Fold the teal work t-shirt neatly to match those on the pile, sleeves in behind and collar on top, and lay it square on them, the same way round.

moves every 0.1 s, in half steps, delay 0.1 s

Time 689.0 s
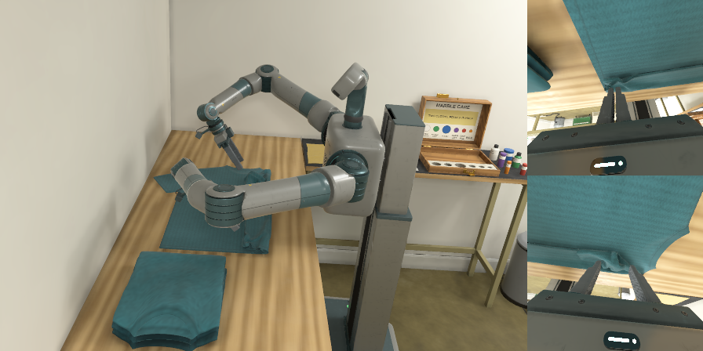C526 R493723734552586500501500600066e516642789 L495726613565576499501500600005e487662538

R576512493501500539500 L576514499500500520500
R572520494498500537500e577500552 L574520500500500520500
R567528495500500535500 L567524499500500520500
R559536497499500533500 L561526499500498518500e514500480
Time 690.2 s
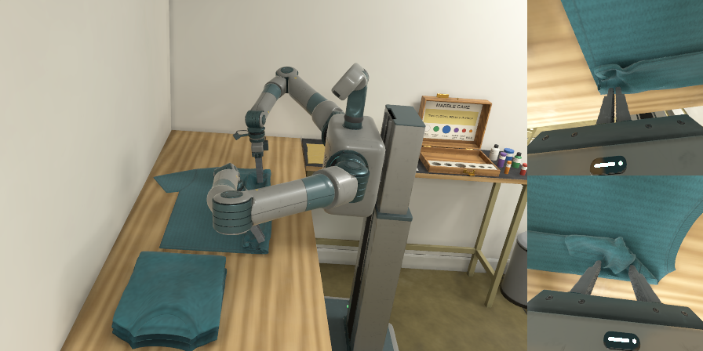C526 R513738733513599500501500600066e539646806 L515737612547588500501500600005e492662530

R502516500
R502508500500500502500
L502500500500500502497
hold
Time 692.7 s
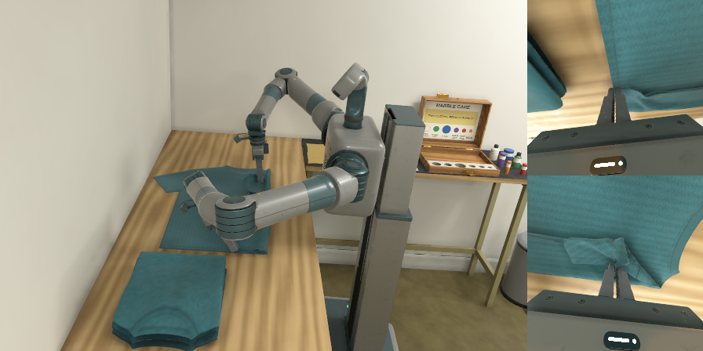C526 R514741733512599500501500600006e539648806 L492740602548588499501500600004e494664526

R502498500500500500490 L483458496e498476502
L487458497e497474505
L492462500
L496472501
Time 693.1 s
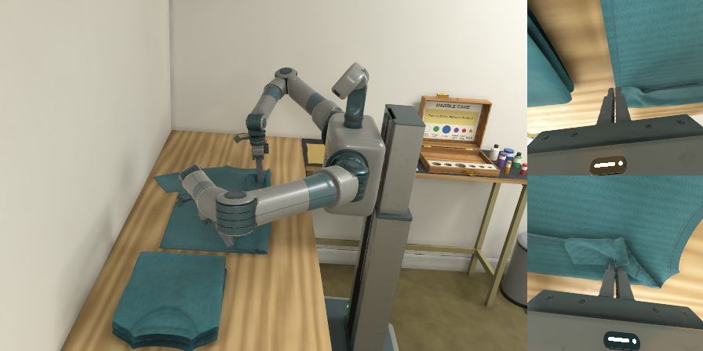C526 R514740733513599500501500600005e539648806 L489734601547588499501500600004e495661527

L498484500
hold
hold
hold
R500490498500500498500 L496494501498492502532
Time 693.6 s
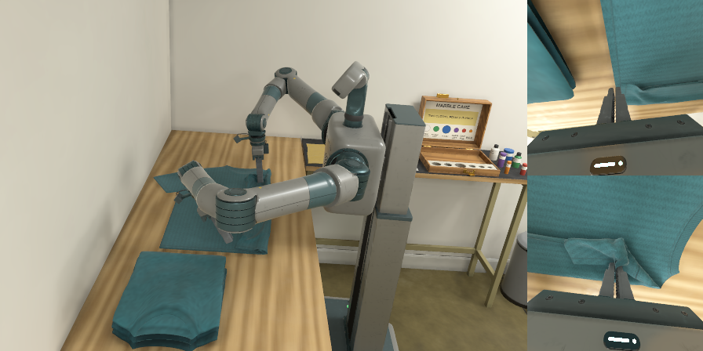C526 R514741733513599500501500600005e538647806 L488732601547588499501501600004e494659527

R496482499501500494500 L491488504497484505500
R494474499500500490500 L483484506495476507500
R492468500501500485500 L479482507494472508500
R489466498500500482500 L475480508492470508500
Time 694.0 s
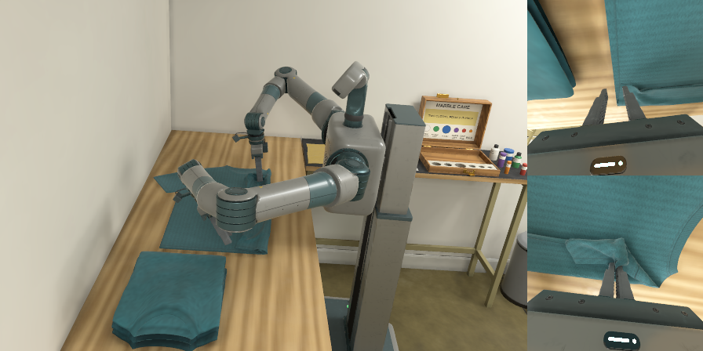C526 R513739733515599500501500600005e538646806 L487731602546589501495502600036e495658526

R485462497500500480500 L471478509492466508500
R481462498501500477500 L467478509490462510500
R477460499501500475500 L463478510490460510500
R471462498500500473500 L461478511490456512500e501474504
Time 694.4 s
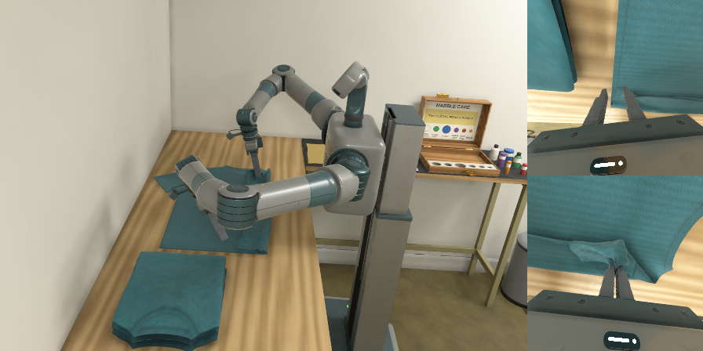C526 R511733733525597500501500600005e534643803 L482728603541591504477506597036e495656526

R463464498500500471500 L458478512490456512500
R456468497499500467500e436486451 L456478512489452513500
R450472497500500465500 L451478511489452513500
R444478496500500463500 L449480509489450513500
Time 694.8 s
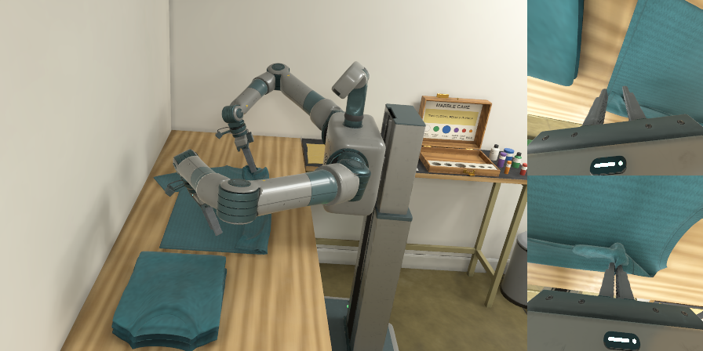C526 R505728733540592500501500600005e527641798 L476724605534594508455509589036e496652527

R440484497500500463500 L447482510489450513500
R438494498500500463500 L444482508487448513500
R440502497499500461500 L443484509487448513500
R444510496502500463500 L443486509487448515500
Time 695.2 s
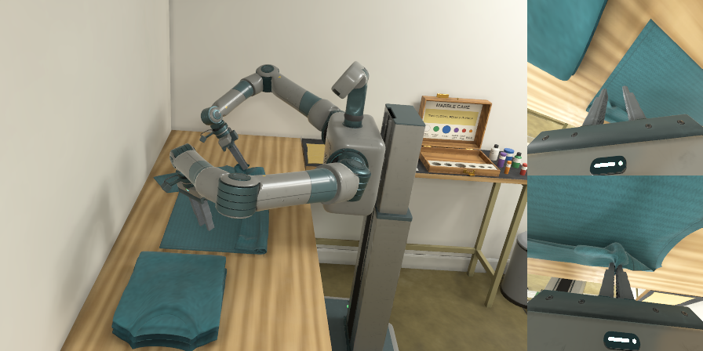C526 R496725732558582499501500600005e515642789 L467722606525596510432511573036e495648528

R446516498500500463500e418546418 L440486507487450515500e489474523
R452522496500500465500 L440488507489450515500e487476525
R458526497499500469500 L442490507489452513500e486476528
R465530498500500471500 L444492506489454513500
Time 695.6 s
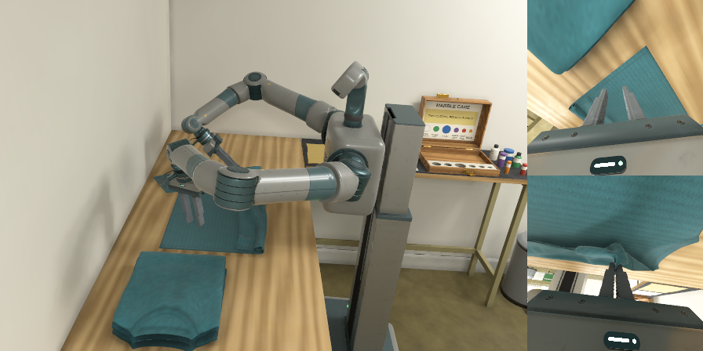C526 R487727732573568499502500600005e503649777 L458720608516598508414509550036e494644531

R471530498501498475500 L444494504489456513500
R475530497501498477500 L446496504490458512500
R481530498502498481500 L449496503490460510500
R485528497500500484500e467546444 L453496502492464510500
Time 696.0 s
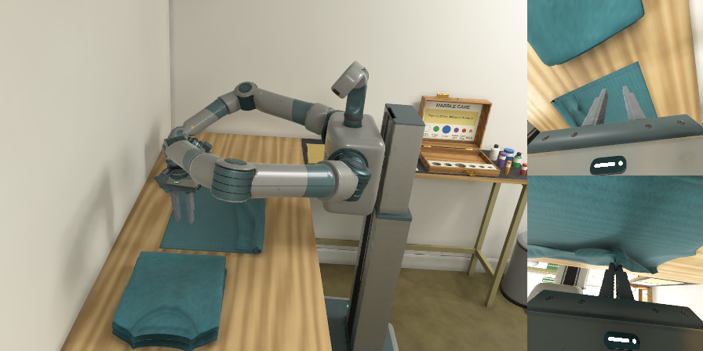C526 R481732732583556499501500600005e495658767 L449719609508600505404506527036e491641535

R487526499501500485500e468530440 L457496501492468510500
R489524498499500488500e467518436 L462498502492470510500
R491520498500500490500e470512437 L466498502494474508500e490492521
R496514499e479510451 L478500501495482505500e488496521
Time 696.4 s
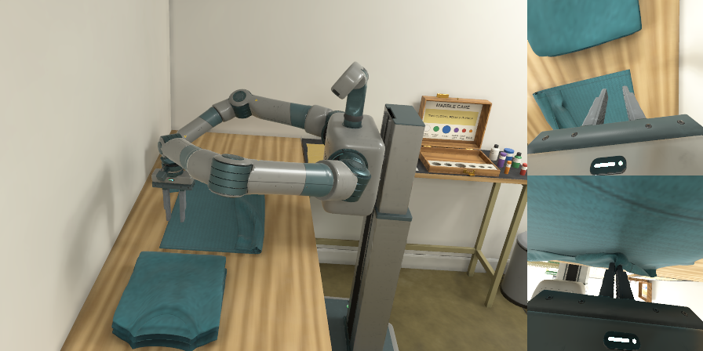C526 R479737731587548499501500600005e490663759 L441719609502600502400502509036e490640539

R498508500 Le493500514
hold
hold
hold
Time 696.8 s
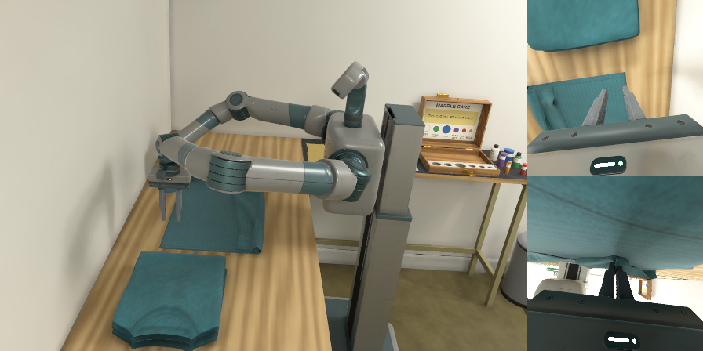C526 R478738731589546499501500600005e488663754 L438719609500600500400500501036e488639541

hold
hold
L500498502
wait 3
R509492502
R515482503500498502500e505494515
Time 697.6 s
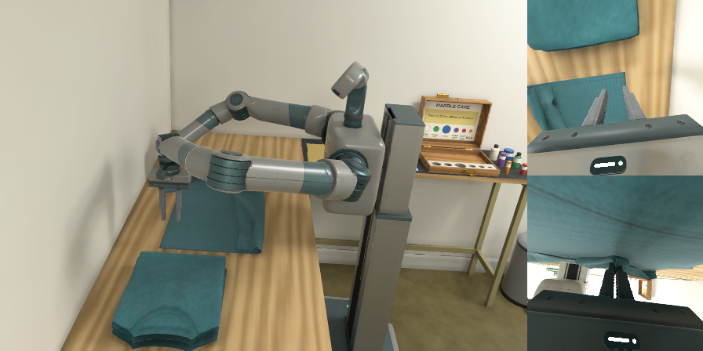C526 R478738731589546499501500600005e488663754 L438719609500600500400500501036e488639542

R521472503e515488529
R527466502 L502498502
R531460503500500502500
R535456502500500502500
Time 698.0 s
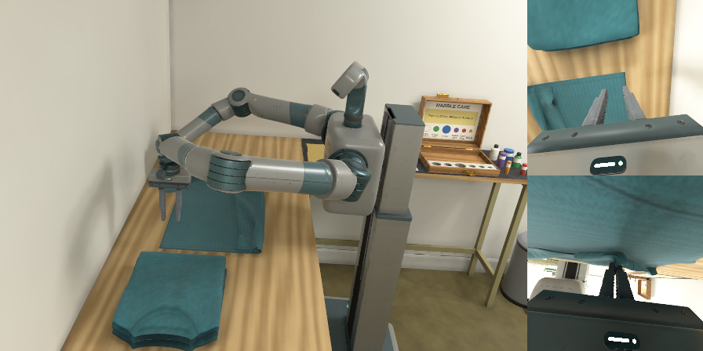C526 R481735731588547500500500600005e490661758 L438719609500600500400500501036e488639542

R539452501
R546452502498500502500
R552450503498502502500
R558448503
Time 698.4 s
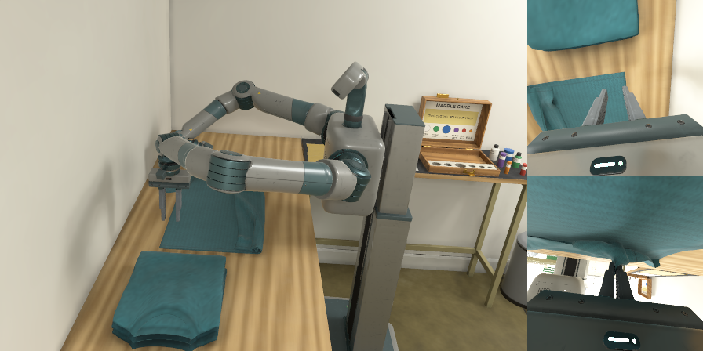C526 R487728732588548500500500600005e494654765 L438719609500600500400500501036e488639542

R564448502500502502500e537452545
R570450503500500502500e538452543
R578454501e541456544
R584458502e545462547
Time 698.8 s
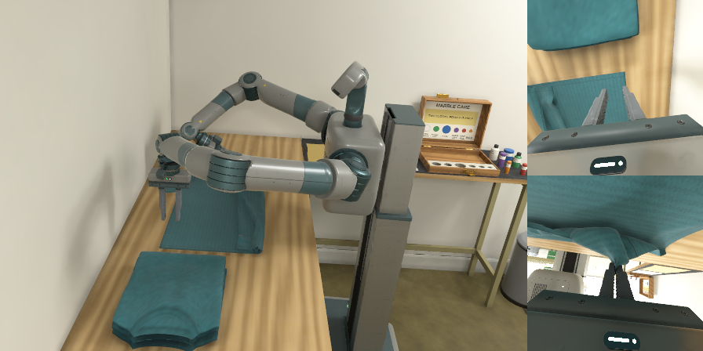C526 R496720732587549500501500600005e500647773 L438719609500600500400500501036e488639542

R589464503e545470547
R591470502500500500500e547472547
R593478502500500502500e547480547
R593484502e547488547
